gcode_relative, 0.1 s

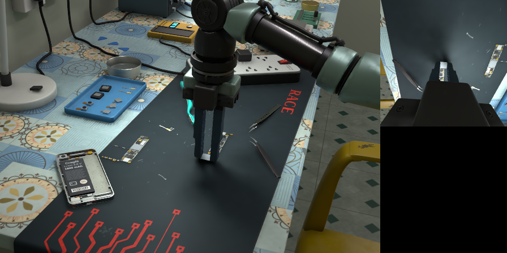R 456 -117 21, 0 0 -100, 100 -3 0, 16. Camera 290 555 467, 24 -83 -50, -95 -31 5

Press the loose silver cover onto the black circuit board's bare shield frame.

G91 G1 X0.0 Y-0.3 Z0.9 A0.0 B0.0 C0.0 S9.7
